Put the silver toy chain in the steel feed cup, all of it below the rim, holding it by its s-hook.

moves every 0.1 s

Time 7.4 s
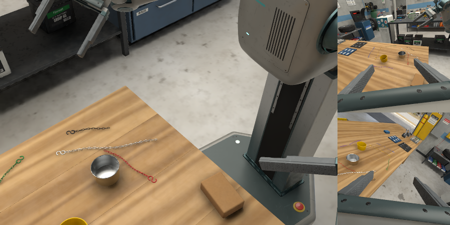C547 R428637434454551427411472536128e462664542 L533629319416540536539499592128e644665310

R501499501500500500493 L501499501
R501501496500502499500
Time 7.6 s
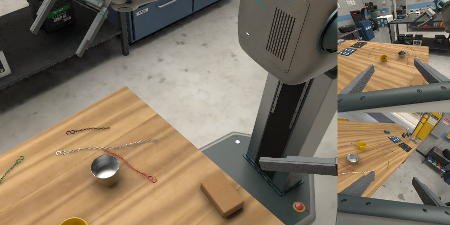C547 R428637434454551427411472536121e462664542 L533629319416540536539499592128e644665310

R502504488500505497487
R502510477501509493500
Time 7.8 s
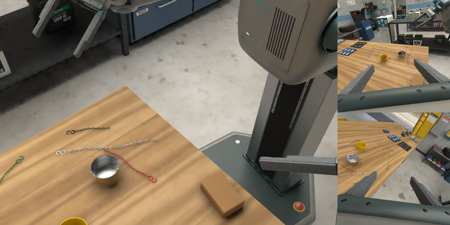C547 R428638432453552428412474539108e461664540 L533629320416540536539499592128e644665310

R503514466501514490486
R503518460502517488500
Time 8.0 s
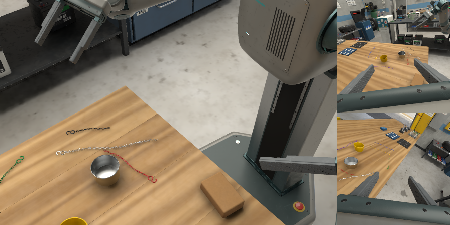C547 R429641426451555432413478545094e458665532 L533629320416541536539499592128e644665310

R504520457502519487486e480498432
R505521459502519486500e480487442
